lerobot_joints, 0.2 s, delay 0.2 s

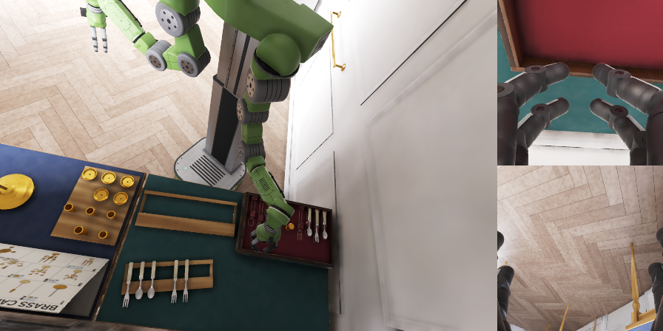R joints 76 -22 76 74 125 141 -12, 188 -619 260, 8 -30 -95, 49 84 -23, 126, tips 18 -74 147, 18 74 147, -18 74 147, -18 -74 147. L joints 56 -9 32 92 146 119 33, 352 549 119, 26 20 -95, -61 79 0, 19, tips 18 18 147, 18 -17 146, -18 -18 147, -18 18 147. Torso joints 742. Base. Camera 618 411 1100, -46 -12 -88, -63 75 22
{"right_j1.pos": 75.9, "right_j2.pos": -22.1, "right_j3.pos": 75.7, "right_j4.pos": 74.1, "right_j5.pos": 125.3, "right_j6.pos": 141.2, "right_j7.pos": -12.2, "right_grip.pos": 100, "right_thumb_x.pos": 18.4, "right_thumb_y.pos": -73.8, "right_thumb_z.pos": 146.7, "right_index_x.pos": 18.4, "right_index_y.pos": 73.7, "right_index_z.pos": 146.7, "right_middle_x.pos": -18.4, "right_middle_y.pos": 73.7, "right_middle_z.pos": 146.7, "right_ring_x.pos": -18.4, "right_ring_y.pos": -73.7, "right_ring_z.pos": 146.7, "left_j1.pos": 55.7, "left_j2.pos": -8.7, "left_j3.pos": 31.8, "left_j4.pos": 91.8, "left_j5.pos": 145.6, "left_j6.pos": 119.3, "left_j7.pos": 32.8, "left_grip.pos": 15, "left_thumb_x.pos": 18.4, "left_thumb_y.pos": 17.7, "left_thumb_z.pos": 146.7, "left_index_x.pos": 18.4, "left_index_y.pos": -17.5, "left_index_z.pos": 146.3, "left_middle_x.pos": -18.4, "left_middle_y.pos": -17.8, "left_middle_z.pos": 146.6, "left_ring_x.pos": -18.4, "left_ring_y.pos": 17.6, "left_ring_z.pos": 146.5, "t1.pos": 742.0, "forward.pos": 0.0, "left.pos": 0.0, "turn_left.pos": 0.0}

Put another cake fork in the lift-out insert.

{"right_j1.pos": 75.9, "right_j2.pos": -22.1, "right_j3.pos": 75.7, "right_j4.pos": 74.1, "right_j5.pos": 125.3, "right_j6.pos": 141.3, "right_j7.pos": -12.2, "right_grip.pos": 100, "right_thumb_x.pos": 18.4, "right_thumb_y.pos": -73.8, "right_thumb_z.pos": 146.7, "right_index_x.pos": 18.4, "right_index_y.pos": 73.6, "right_index_z.pos": 146.7, "right_middle_x.pos": -18.4, "right_middle_y.pos": 73.6, "right_middle_z.pos": 146.7, "right_ring_x.pos": -18.4, "right_ring_y.pos": -73.6, "right_ring_z.pos": 146.7, "left_j1.pos": 40.1, "left_j2.pos": -2.5, "left_j3.pos": 26.4, "left_j4.pos": 86.7, "left_j5.pos": 144.1, "left_j6.pos": 111.5, "left_j7.pos": 53.0, "left_grip.pos": 15, "left_thumb_x.pos": 18.4, "left_thumb_y.pos": 18.3, "left_thumb_z.pos": 146.2, "left_index_x.pos": 18.4, "left_index_y.pos": -17.7, "left_index_z.pos": 146.1, "left_middle_x.pos": -18.4, "left_middle_y.pos": -17.9, "left_middle_z.pos": 146.6, "left_ring_x.pos": -18.4, "left_ring_y.pos": 17.7, "left_ring_z.pos": 146.5, "t1.pos": 742.0, "forward.pos": 0.1, "left.pos": 0.1, "turn_left.pos": 0.0}
